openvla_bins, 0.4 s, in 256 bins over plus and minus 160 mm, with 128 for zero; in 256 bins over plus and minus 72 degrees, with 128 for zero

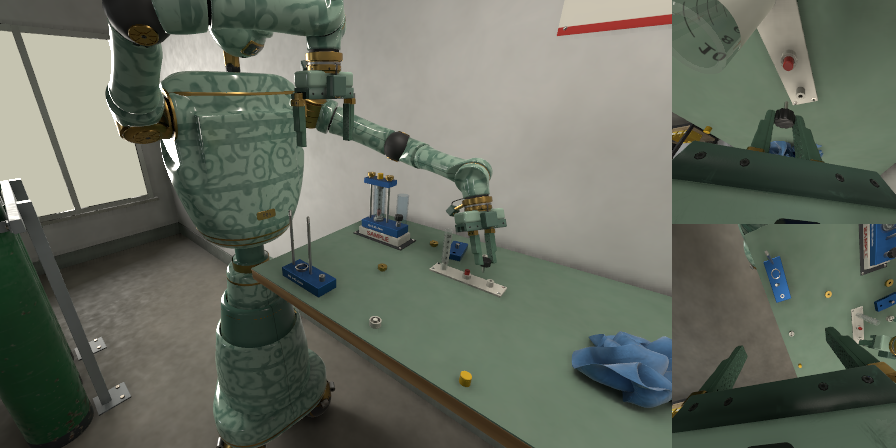R -21 -177 641, 1 92 39, 76 -26 60, 110. L 368 87 774, 11 99 -6, 97 -10 20, 26. Base. Camera 467, -1 -92 -39

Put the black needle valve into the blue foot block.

128 128 128 128 128 128 255 48 108 121 131 151 139 47 128 128 128
